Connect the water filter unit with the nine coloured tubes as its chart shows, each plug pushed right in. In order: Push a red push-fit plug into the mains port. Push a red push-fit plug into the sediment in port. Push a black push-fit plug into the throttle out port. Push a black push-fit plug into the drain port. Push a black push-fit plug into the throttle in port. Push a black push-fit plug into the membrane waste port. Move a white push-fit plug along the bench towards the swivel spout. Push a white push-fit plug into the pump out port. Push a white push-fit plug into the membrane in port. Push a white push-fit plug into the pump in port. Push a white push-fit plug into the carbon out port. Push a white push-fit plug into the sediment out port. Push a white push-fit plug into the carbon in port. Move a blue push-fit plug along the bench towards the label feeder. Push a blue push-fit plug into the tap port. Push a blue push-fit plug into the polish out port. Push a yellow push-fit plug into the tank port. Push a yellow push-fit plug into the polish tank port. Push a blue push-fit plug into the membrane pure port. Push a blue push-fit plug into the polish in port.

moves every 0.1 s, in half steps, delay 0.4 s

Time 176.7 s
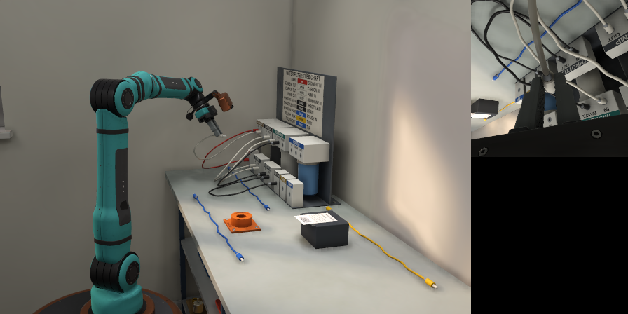C514 R484602767555582483528501596013

R551510571503452495500
R577512572503458495500
R601514571503466497500
R621514561501476498500
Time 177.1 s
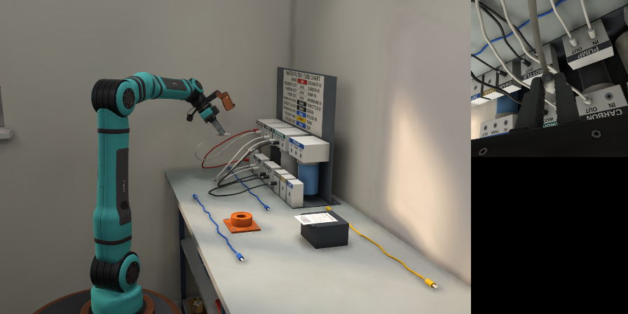C514 R488603779560580500499501600013

R628512549502486499500
R621510536501492498500
R605508526
R579506515
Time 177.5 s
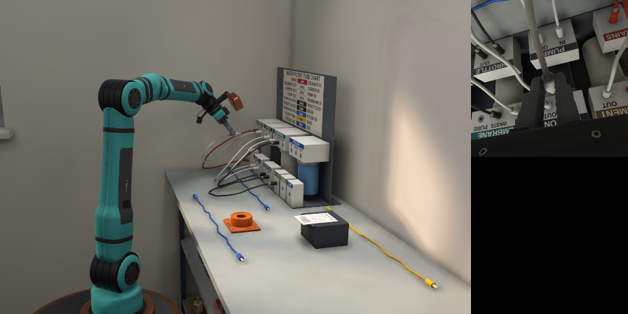C514 R503606791560579513478501597013

R555504509502500499500
hold
R513498501
hold
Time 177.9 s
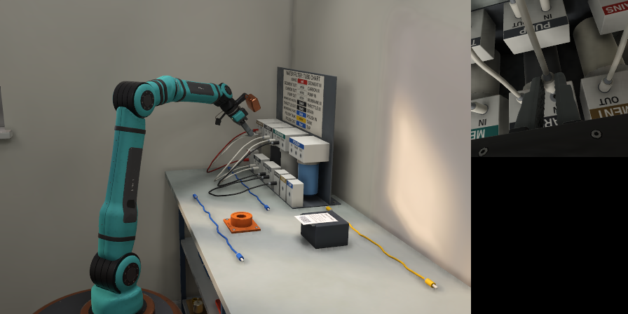C514 R522608797559579515474501597013

hold
hold
hold
hold
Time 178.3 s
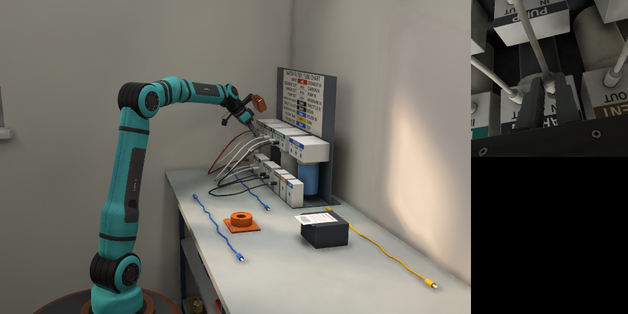C514 R526608798560579516474500597013

hold
R497496497
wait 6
R505498496498498507500
R510498497498496513500
R515498500
R513496501
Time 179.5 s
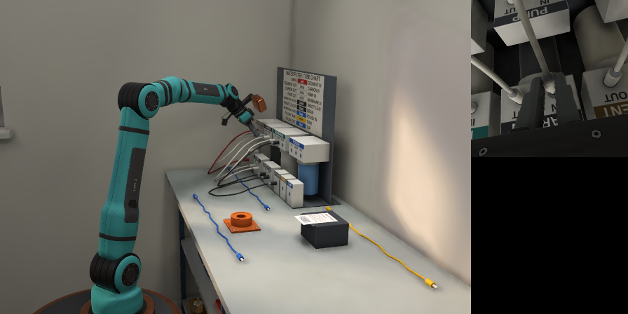C514 R525608798560579516474500597013

R513496501
R513496501
R517498501
R520498503
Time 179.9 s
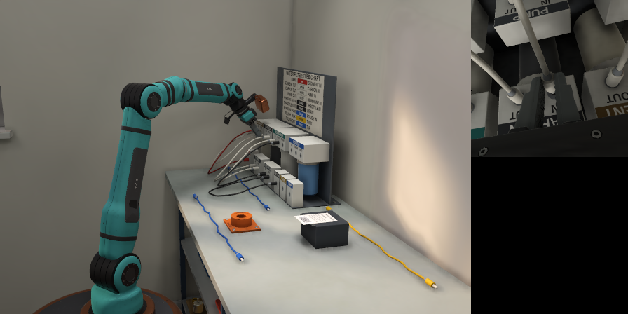C514 R527608798555582516473500596013

R521498502
R520498503
R521498502
R522498504501500498500
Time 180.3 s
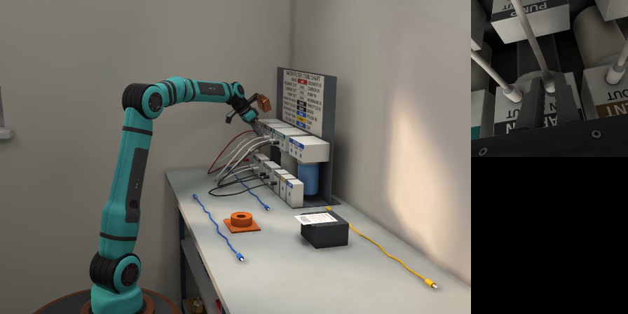C514 R530608799554583516472500596013

R517498501
hold
hold
hold
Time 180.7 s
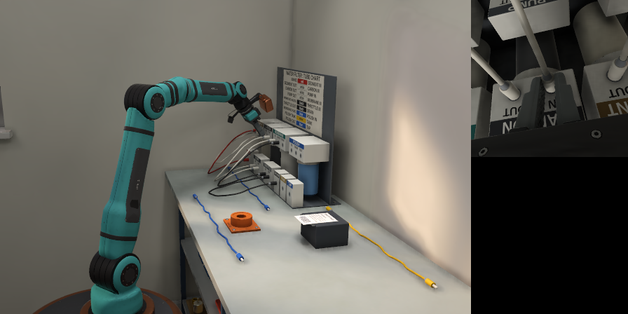C514 R531608799553583515473500596013

hold
R508500498
R501500498501500496516
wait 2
R493494496
R493490496501500498500
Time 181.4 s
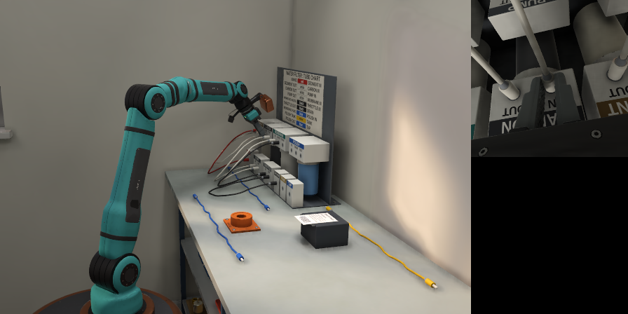C514 R531608799553584515472500596014

R485474492
R473454485502502499500
R448434465500508500500
R431430441501516502500
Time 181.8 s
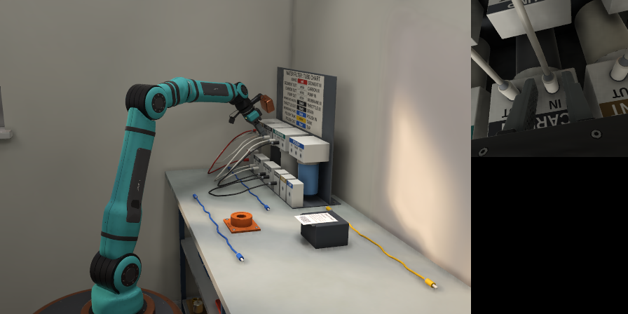C514 R532608799554583515473500596029

R430442414499528504500
R441458394500536506500
R461474386498542507500
R478482388498546507500
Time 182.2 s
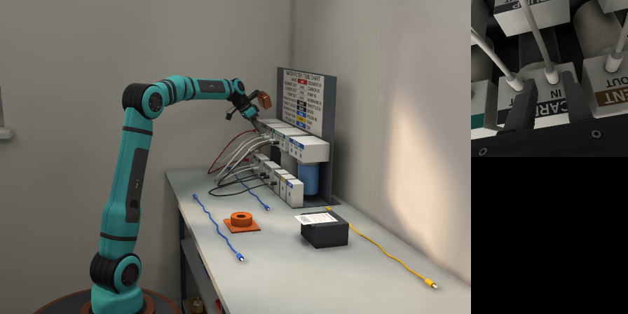C514 R526601796554583514475500597029

R494488390500548506500
R502492389500548506500
R506494390500548506500
R508496390500548506500
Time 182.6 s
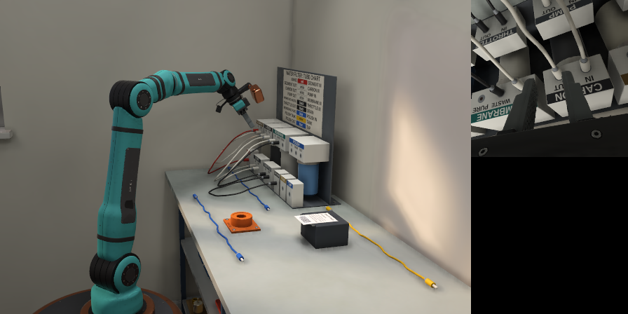C514 R517594779554584503495499600029

R510500389500548508500
R511504387502548508500
R511510387502548506500
R513514386502548506500
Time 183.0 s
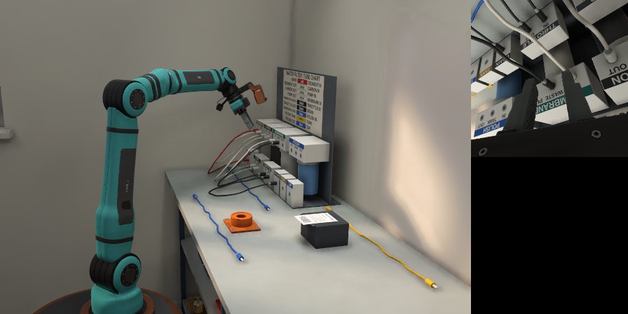C514 R518593761549586489523499597029

R511522385502548506500
R513530384502548506500
R512540382504548505500
R514550382504548505500
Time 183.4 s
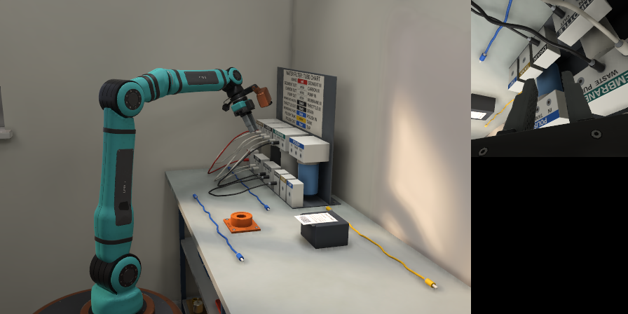C514 R520594743541588478548499588029

R514562382504546505500
R513572386504544505500
R512584390503542503500
R512590397503540503500
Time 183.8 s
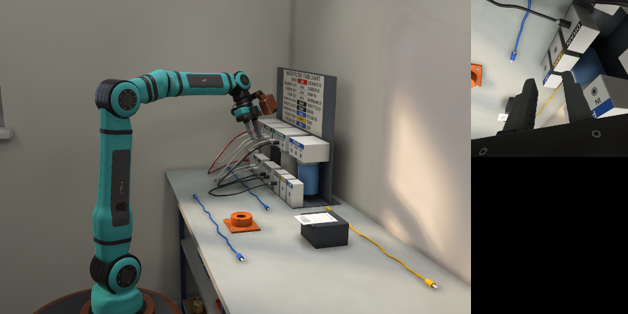C514 R522600724531590470570499571029

R511600406502536501500
R511604414502530501500
R507600429502524501500
R506590446502518501500
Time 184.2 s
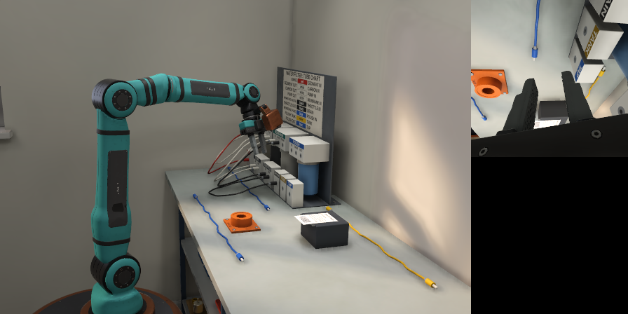C514 R525613705520592466586500551029

R503572466
R501554481500506500500
R500530492
hold
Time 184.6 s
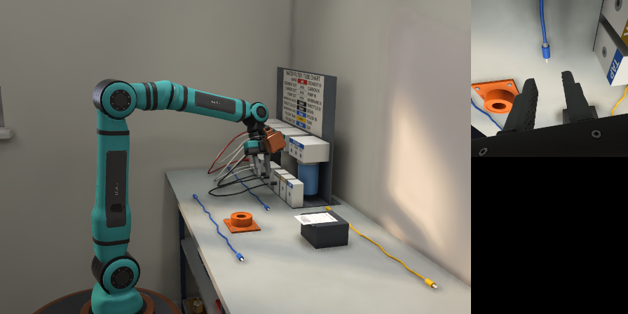C514 R527630691513593465594500535029

hold
hold
hold
hold
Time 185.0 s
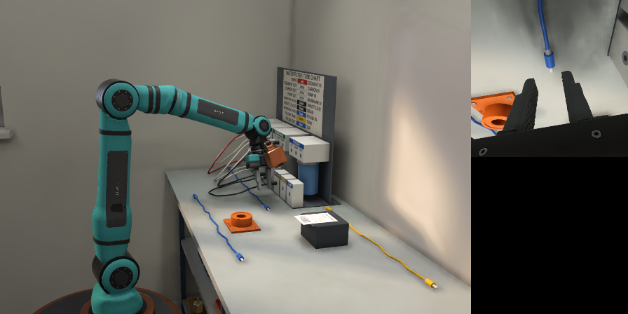C514 R527639688511593464595500531029

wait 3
R499506498495502497500
R499516496486504494500
R500524494477506492500
R502528491470508490500
R504536484466510491500
R505546482468508490500
